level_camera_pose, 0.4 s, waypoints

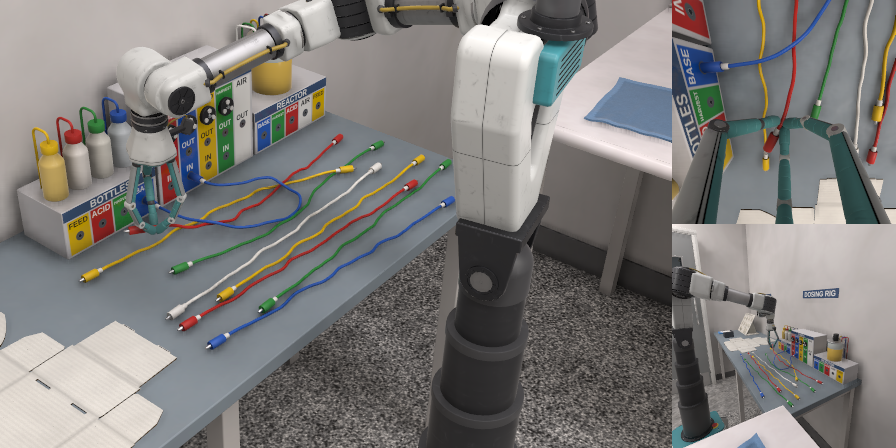R -286 944 1400, -3 100 2, 35 3 -94, 3, tips 0 -13 199, 3 2 200, -6 4 198. Base. Camera 1795, 2 55 83, 100 -3 0
R428736600497600502535503406003t500500500i500500500m500500500 B500500500

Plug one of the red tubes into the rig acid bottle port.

R426735599495600504501504400000t500505499i493495497m503497498
